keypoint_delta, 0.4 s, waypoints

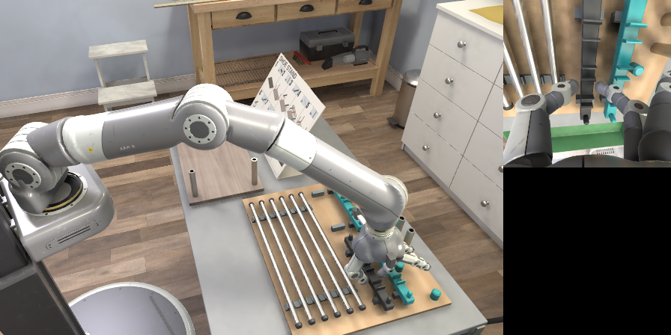R 294 840 576, 12 99 3, 96 -12 27, 26, tips 0 -26 176, 30 119 162, 0 23 178, -30 125 157. Base. Camera 900, -1 64 76, 100 1 0

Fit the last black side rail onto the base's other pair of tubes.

R501510500509499503492501498t500504500i500506494m500496500r500500500 B500500500
